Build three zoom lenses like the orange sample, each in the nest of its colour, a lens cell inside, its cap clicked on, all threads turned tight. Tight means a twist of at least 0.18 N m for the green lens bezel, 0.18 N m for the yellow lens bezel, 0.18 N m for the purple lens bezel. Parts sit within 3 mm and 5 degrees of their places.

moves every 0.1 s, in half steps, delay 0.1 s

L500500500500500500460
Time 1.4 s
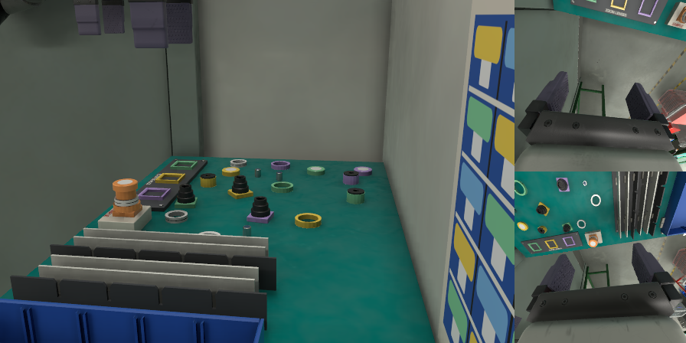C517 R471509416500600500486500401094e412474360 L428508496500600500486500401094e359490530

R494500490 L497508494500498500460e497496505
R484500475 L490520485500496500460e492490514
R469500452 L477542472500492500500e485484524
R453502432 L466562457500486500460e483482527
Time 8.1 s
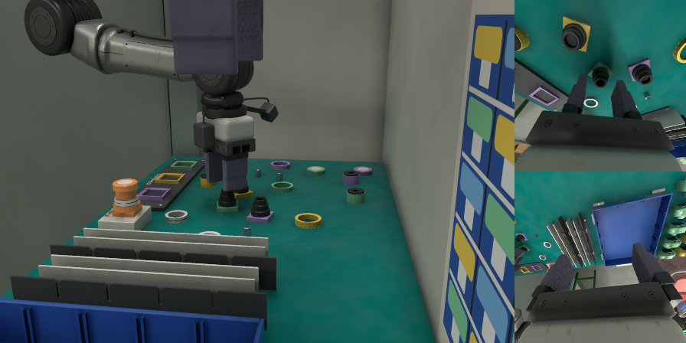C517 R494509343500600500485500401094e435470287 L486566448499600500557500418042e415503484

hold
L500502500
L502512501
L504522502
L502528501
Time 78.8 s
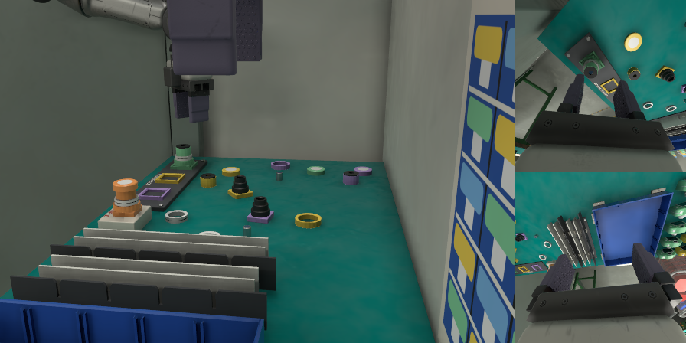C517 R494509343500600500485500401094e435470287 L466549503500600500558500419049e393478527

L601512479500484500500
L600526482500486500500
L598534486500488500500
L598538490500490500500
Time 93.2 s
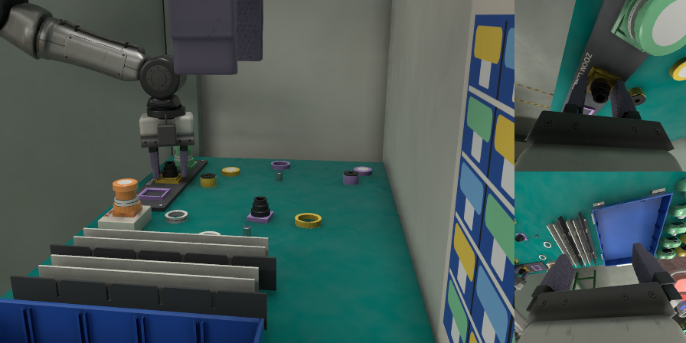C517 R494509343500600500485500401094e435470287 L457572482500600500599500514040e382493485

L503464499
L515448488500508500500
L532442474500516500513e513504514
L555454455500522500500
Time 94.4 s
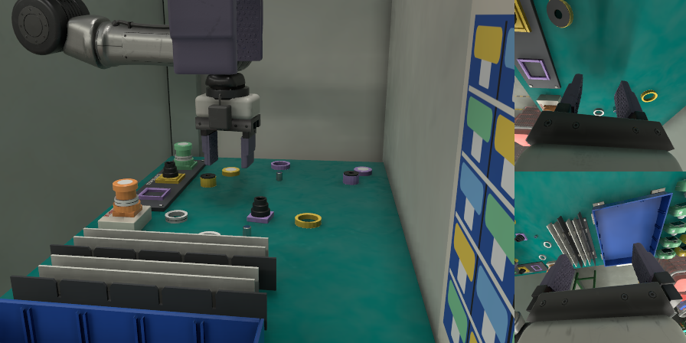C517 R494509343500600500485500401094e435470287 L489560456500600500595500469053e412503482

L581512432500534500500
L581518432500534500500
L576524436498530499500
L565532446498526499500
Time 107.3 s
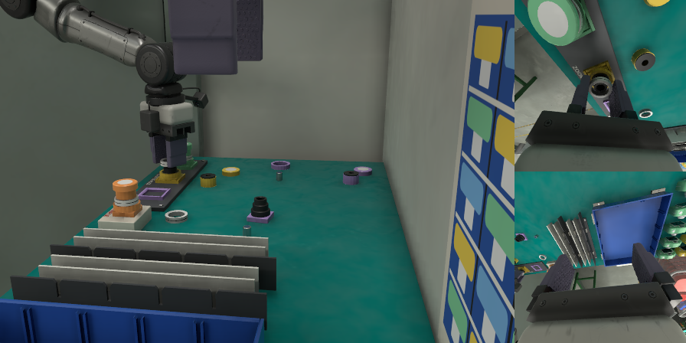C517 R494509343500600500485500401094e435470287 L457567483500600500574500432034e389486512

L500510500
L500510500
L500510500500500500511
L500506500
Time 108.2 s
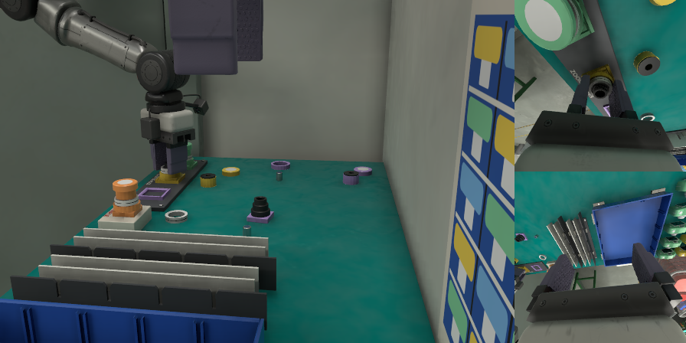C517 R494509343500600500485500401094e435470287 L457570482500600500574500432034e390487511

hold
hold
hold
L500484500
L504468500
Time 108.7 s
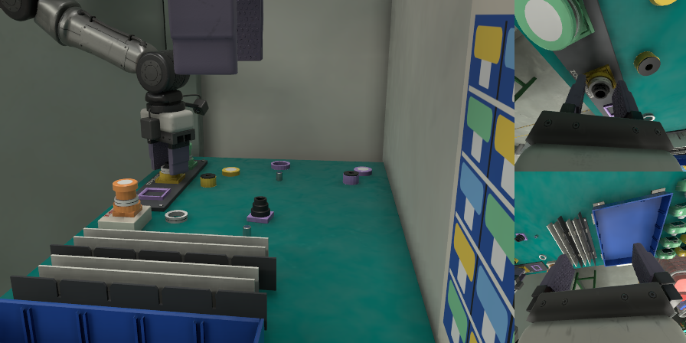C517 R494509343500600500485500401094e435470287 L457569482500600500574500432045e390487511

L528458503
L558456506500500500480
L586462504
L596474507e576524506
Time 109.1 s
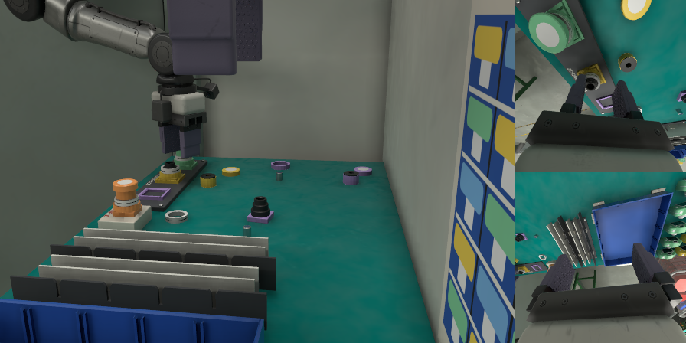C517 R494509343500600500485500401094e435470287 L465561483500600500574500432045e392487513

L600480507
L602480508
L603486506
L602494508
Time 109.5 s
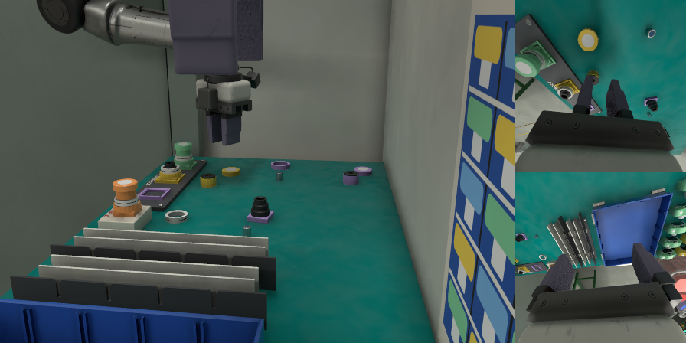C517 R494509343500600500485500401094e435470287 L486556485500600500574500432025e409492513

L597514508
L587534507
L563552504
L538558502
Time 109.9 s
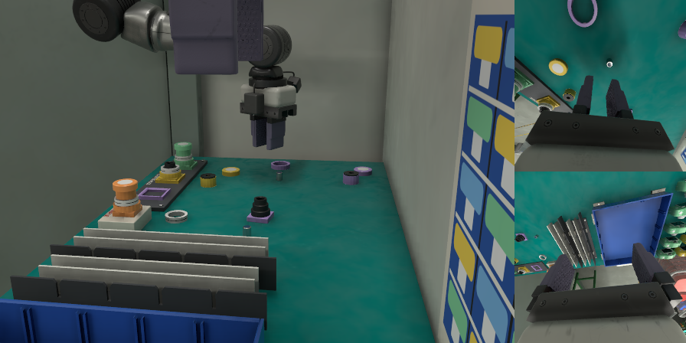C517 R494509343500600500485500401094e435470287 L505561486500600500574500432025e427496509

L515550501
L504534500
L500516500
hold
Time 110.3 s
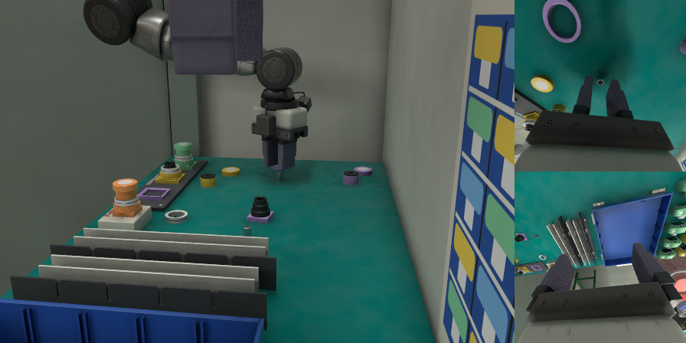C517 R494509343500600500485500401094e435470287 L509570486500600500574500432025e433498505

hold
L500500500
L500502500
L500508500
L500516500
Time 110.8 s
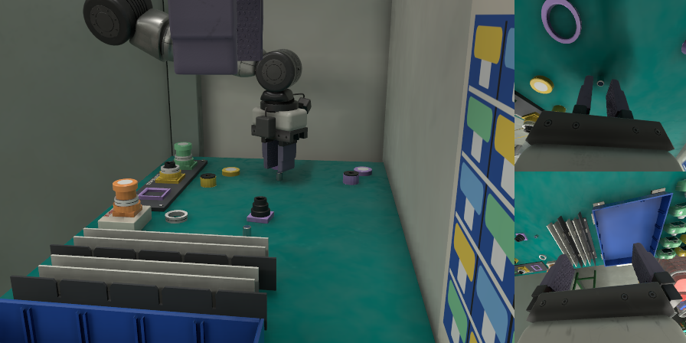C517 R494509343500600500485500401094e435470287 L508570486500600500574500432025e433498505

L500516500
L500512500500500500483
L500508500
L500506500
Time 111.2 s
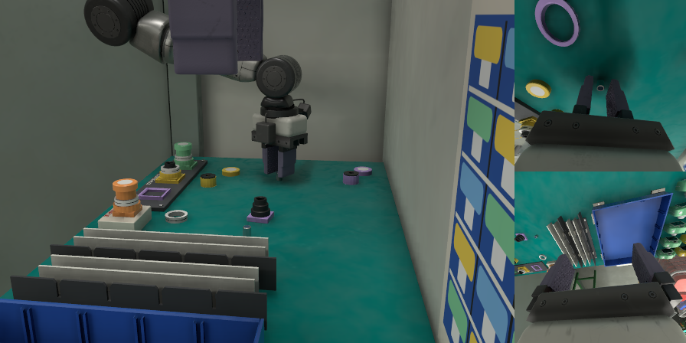C517 R494509343500600500485500401094e435470287 L509573486500600500574500432025e434498504

hold
hold
hold
L500500500500500500496
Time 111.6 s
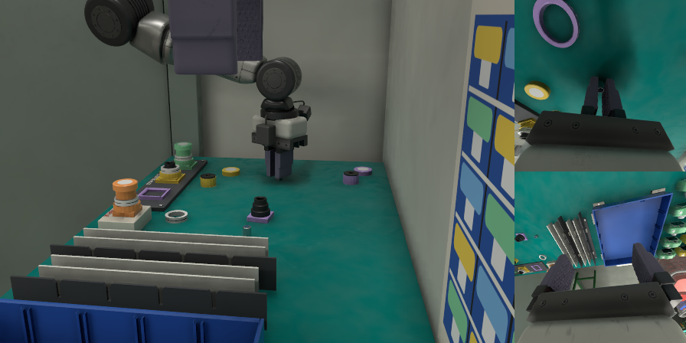C517 R494509343500600500485500401094e435470287 L508574486500600500574500432011e434498503

L500500500500500500504
hold
hold
L494488499
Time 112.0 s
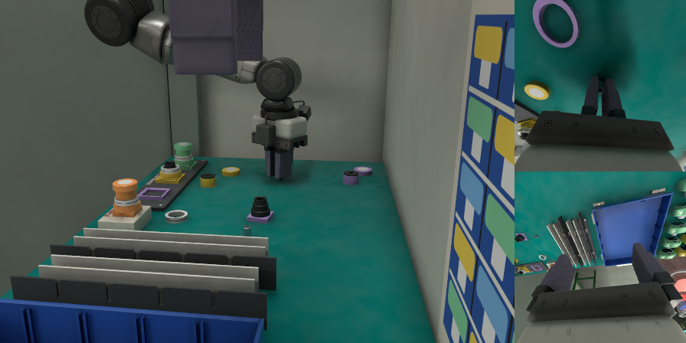C517 R494509343500600500485500401094e435470287 L508574486500600500573500432010e434498503

L483474498
L456468497
L429470497e432490530
L408476495e418486532
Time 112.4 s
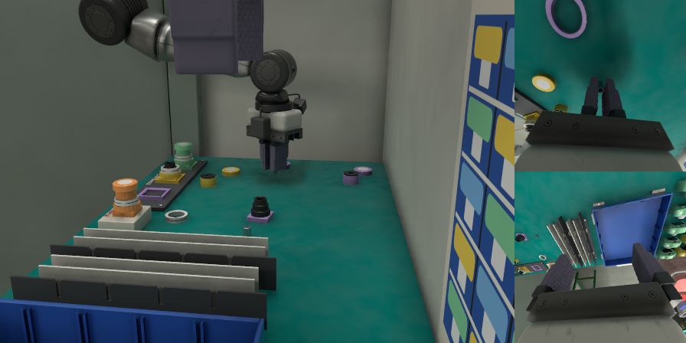C517 R494509343500600500485500401094e435470287 L505570486500600500573500432011e429498506

L400480493
L400480493
L400480493
L400480493
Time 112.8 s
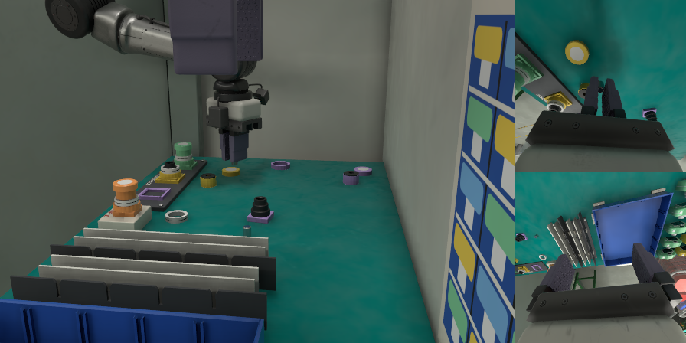C517 R494509343500600500485500401094e435470287 L485565485500600500574500432011e411494511

L401482491
L412486492
L426492495
L449502498
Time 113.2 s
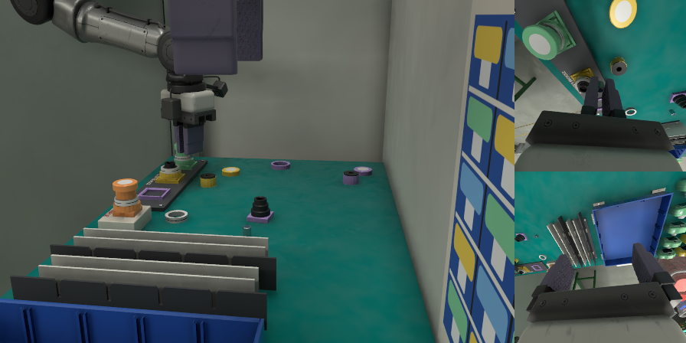C517 R494509343500600500485500401094e435470287 L465561483500600500574500432011e394488514

L470510498
L488510498
hold
hold
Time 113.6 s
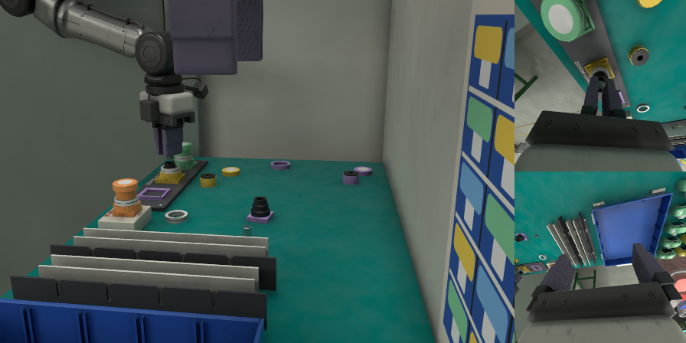C517 R494509343500600500485500401094e435470287 L457562482500600500574500432011e388485514

hold
L500502500
L500506500
L500508500
L500508500
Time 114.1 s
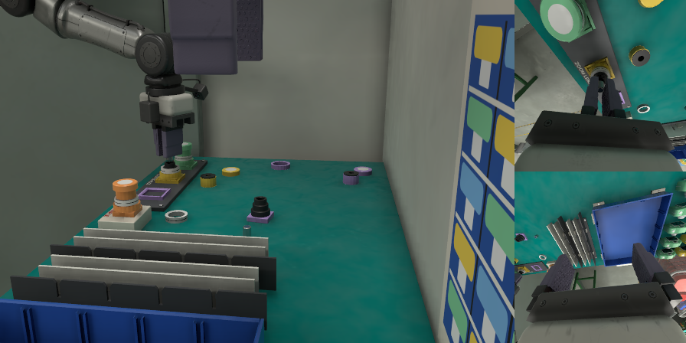C517 R494509343500600500485500401094e435470287 L457562483500600500574500432011e388485513

L500508500
L500508500
L500508500
L500510500
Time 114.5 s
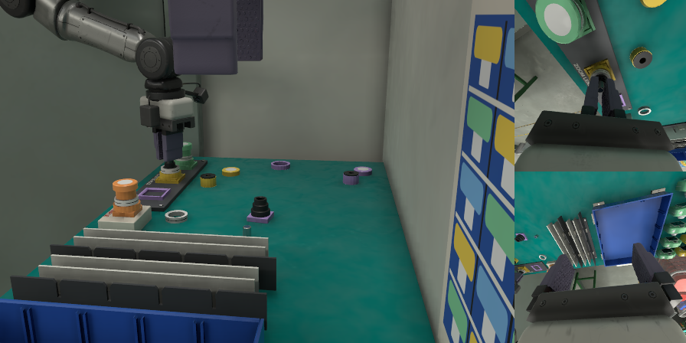C517 R494509343500600500485500401094e435470287 L457564483500600500574500432011e388486513

L500508500500500500511
hold
hold
hold
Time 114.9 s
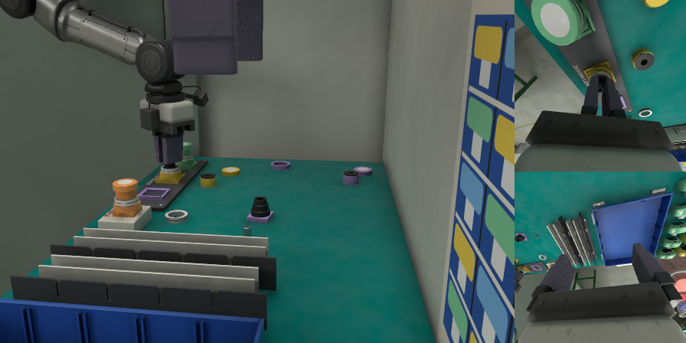C517 R494509343500600500485500401094e435470287 L457565483500600500574500432011e389486512

hold
hold
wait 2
L503488499500502500500
L505478498500506500521
